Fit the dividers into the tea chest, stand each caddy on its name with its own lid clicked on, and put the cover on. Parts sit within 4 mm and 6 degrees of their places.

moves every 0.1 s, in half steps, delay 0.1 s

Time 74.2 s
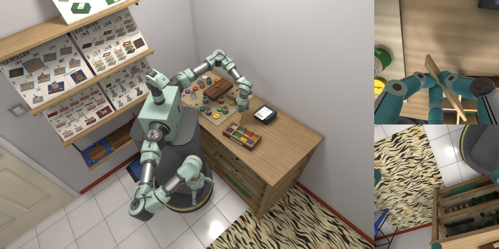C549 R474760364500600500521500598143t500418647i571541647m429541647e416723331 L555796522493600505595508471001t500511647i505495646m494495645e522714575

L502498372498550506500
L502500372497550507500
L501508384497546507500
L501520406498538506500
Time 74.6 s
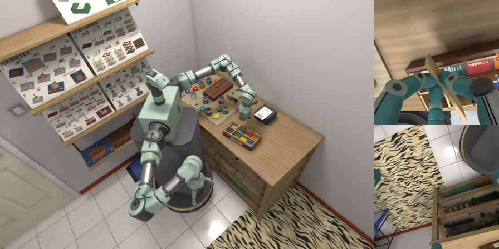C549 R474760364500600500521500598143t500418647i571541647m429541647e416723331 L556796503491599507584511447001t500511647i505495646m494495645e530714558

L499524437497526503500
L499518465
hold
hold
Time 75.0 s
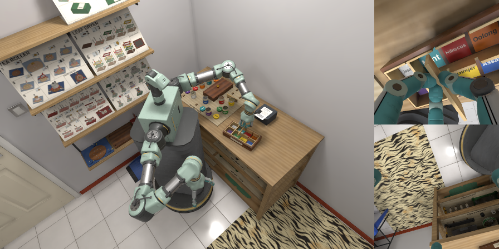C549 R474760364500600500521500598143t500418647i571541647m429541647e416723331 L556799490489599507574513433001t500511647i505495646m494495645e533716546

hold
hold
hold
hold
hold
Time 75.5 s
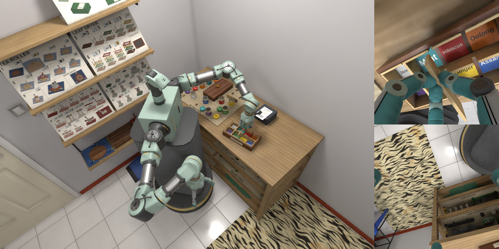C549 R474760364500600500521500598143t500418647i571541647m429541647e416723331 L556800489489599507573512433001t500511647i505495646m494495645e533717545

L498498506
hold
L498498506
hold
L499498504
hold
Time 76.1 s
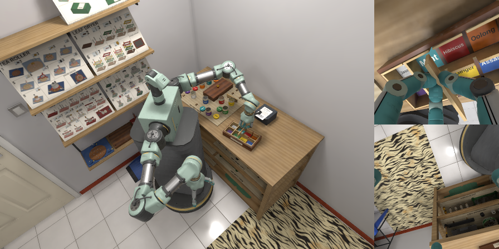C549 R474760364500600500521500598143t500418647i571541647m429541647e416723331 L556800490489599507573512433001t500511647i505495646m494495645e533717546

hold
L499508504502502501500
L500518504
L499524504
L499522502
L499516502
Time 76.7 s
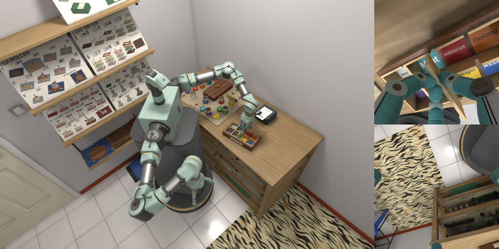C549 R474760364500600500521500598143t500418647i571541647m429541647e416723331 L556802490489599508573513432001t500511647i505495646m494495645e533718545

L499510502
L500506500
L503504499
L503504497
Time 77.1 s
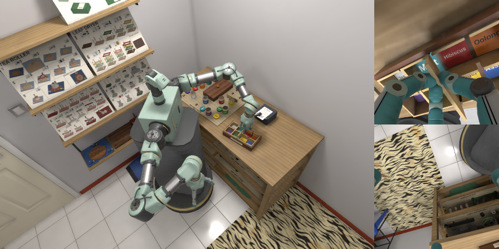C549 R474760364500600500521500598143t500418647i571541647m429541647e416723331 L556804490489599508572513432001t500511647i505495646m494495645e534719545

L503504499501500498500
L497506501497502490500
L491506505493502480500
L486506507490502472500
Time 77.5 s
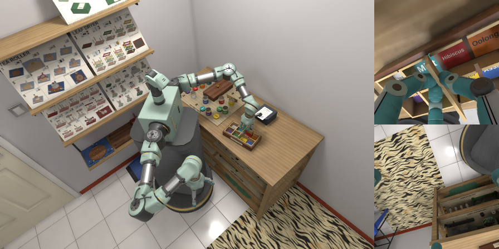C549 R474760364500600500521500598143t500418647i571541647m429541647e416723331 L557804490490599508572513432001t500511647i505495646m495495645e534720544

L484500507487502469500
L485498505490500477500
L488498502493500486500
hold
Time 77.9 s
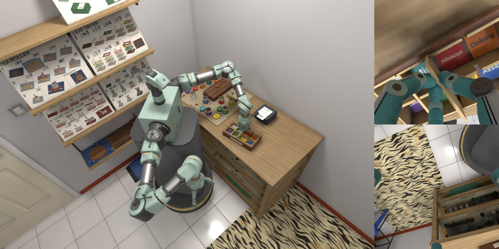C549 R474760364500600500521500598143t500418647i571541647m429541647e416723331 L556806490504600503573499431001t500511647i505495646m495495645e532719551

L496502500
L499508504493500506500
L501514507489500511500
L503514508489500511500
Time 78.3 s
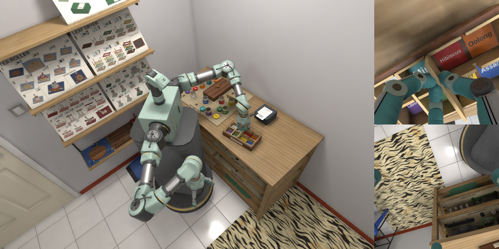C549 R474760364500600500521500598143t500418647i571541647m429541647e416723331 L555806490506600501573496431001t500511647i505495646m495495645e532720552

hold
hold
hold
hold
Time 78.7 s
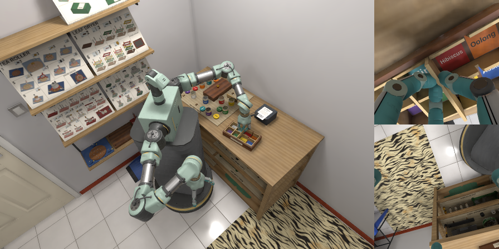C549 R474760364500600500521500598143t500418647i571541647m429541647e416723331 L556808491502600496573496431001t500511647i505495646m495495645e531723554

L497508503496500499500
L497516503497500497500
L496522505495500496500
L499520504
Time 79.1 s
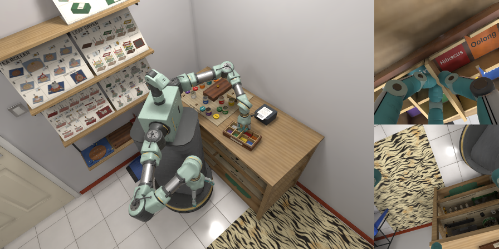C549 R474760364500600500521500598143t500418647i571541647m429541647e416723331 L555810491502600495573495432001t500511647i505495646m495495645e531723555

hold
hold
hold
hold
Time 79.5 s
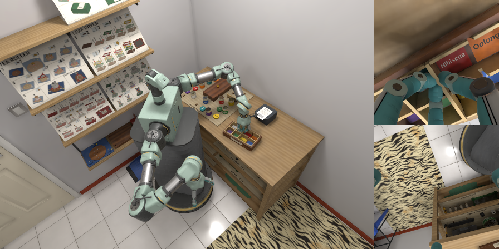C549 R474760364500600500521500598143t500418647i571541647m429541647e416723331 L555812491503600494573493432001t500511647i505495646m495495645e531725555

L497498503t500488494i487508492m511508493
Lt500496498i496503498m504503498
Lt500501500i501500500m499500500
Lt500502500i502499500m498499500
Lt500503499i503499499m497498499
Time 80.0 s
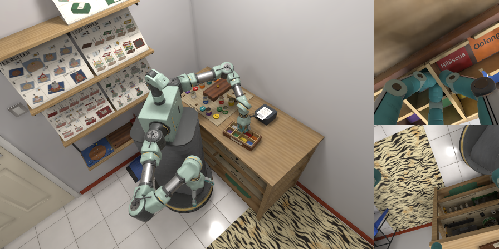C549 R474760364500600500521500598143t500418647i571541647m429541647e416723331 L555812491504600494573493432004t500513647i507495646m493495645e531725556

L499498502t500503499i503498499m497498499
Lt500504499i506497500m495498500
Li506498501m495498502
Lt500501500m495499502
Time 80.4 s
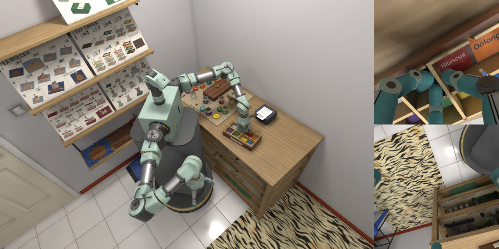C549 R474760364500600500521500598143t500418647i571541647m429541647e416723331 L555812491504600494573493432013t500517646i510492645m489492645e531725556

L499496504i505499502
L498492506i505499502
L498472506i506498502m498499501
L497450512500498500500i506498502
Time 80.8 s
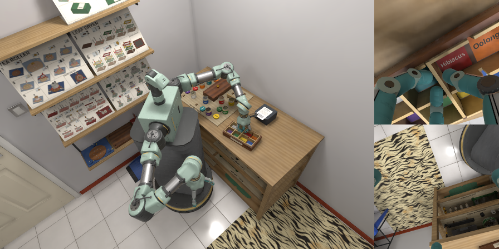C549 R474760364500600500521500598143t500418647i571541647m429541647e416723331 L555811491504600494573493432017t500517646i513492646m486492646e531725556

L494434536500486500500
L488432566499472502500i500500499
L483446595499460502500i498501499
L480466613500452504500
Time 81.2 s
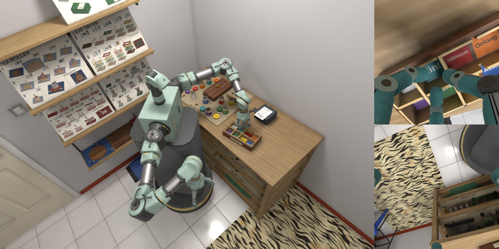C549 R474760364500600500521500598143t500418647i571541647m429541647e416723331 L555803496504600494578494438020t500517646i517491647m485491647e529720560

L481482622500448504500
L480492625500446504500
L480494625500446504500e441498593
L480496625500446504500
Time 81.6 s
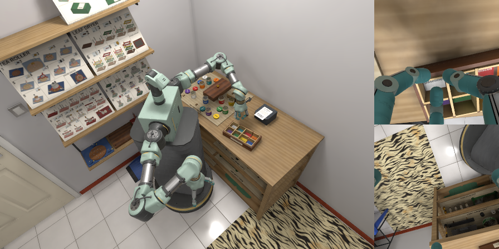C549 R474760364500600500521500598143t500418647i571541647m429541647e416723331 L552800514503600495592495461019t500517646i515492646m485491647e522719576

L480496625500446504500
L480496625503446503500
L480496625503446503500
L480496625503448503500
